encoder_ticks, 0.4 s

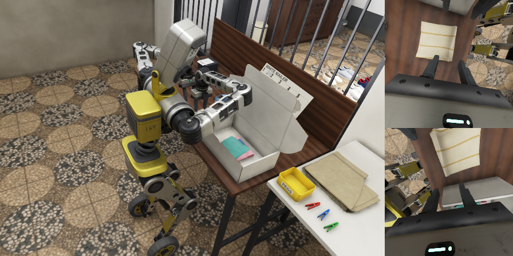R joints 103 -7 -96 94 103 -85 8, 304 105 926, 0 -7 -100, 100 3 0, 47. L joints 98 81 -96 136 104 -73 -35, 301 218 924, 1 -35 -94, -100 -4 0, 47. Torso joints 356. Base. Camera -396 -924 1824, 41 64 -64, 87 -48 8
3220,1964,952,3122,3222,1080,2141,47,3167,2972,951,3592,3229,1213,1647,47,356,0,0,2048

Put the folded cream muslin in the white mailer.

3152,1936,865,3129,3142,1166,2174,31,3050,2977,872,3603,3085,1346,1637,31,355,0,0,2048
